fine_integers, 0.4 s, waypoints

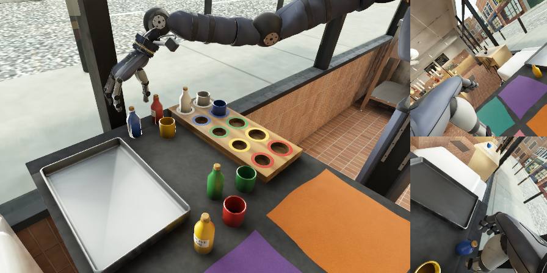R 677 -552 119, 0 0 -100, 100 -7 0, 67, tips 15 6 125, 21 88 126, 4 88 126, -13 89 122, -27 91 108. L 509 190 322, 41 -9 -91, -89 19 -42, 96, tips 15 12 123, 21 -106 124, 4 -106 125, -13 -107 122, -28 -104 102. Base. Camera 948 45 479, -55 -58 -60, -75 66 4
67676,-55219,11859,-22963,-21400,-54,6691,1498,602,12466,2082,8802,12605,407,8786,12557,-1272,8855,12186,-2747,9056,10842,50909,19030,32195,-17753,22019,-4872,9600,1503,1199,12309,2110,-10566,12423,398,-10620,12530,-1255,-10690,12154,-2815,-10437,10222,0,0,0

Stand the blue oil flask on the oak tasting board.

67882,-55466,5499,-22921,-21352,-62,6737,1500,570,12465,2078,8821,12603,411,8804,12559,-1269,8873,12185,-2744,9074,10837,50915,19036,32197,-17756,22016,-4874,9600,1503,1199,12309,2110,-10566,12423,398,-10620,12530,-1255,-10690,12154,-2815,-10437,10222,1,-1,0
